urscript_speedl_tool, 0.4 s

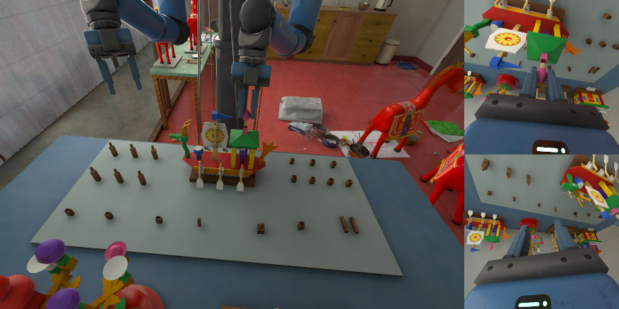R -254 244 484, 22 87 -44, 89 0 45, 50. L 51 304 479, -4 94 -34, 100 1 -8, 21. Base. Camera 560, 3 69 72, 100 -4 0

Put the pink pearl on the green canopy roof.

speedl(in_tool([0.007, -0.015, -0.003, -0.07, -0.02, -0.11]), a=5) # right
rq_move(118) # right
speedl(in_tool([-0.001, -0.001, 0.001, 0.00, 0.00, 0.00]), a=5) # left
rq_move(214) # left
set_base([0.000, 0.000, 0.000])
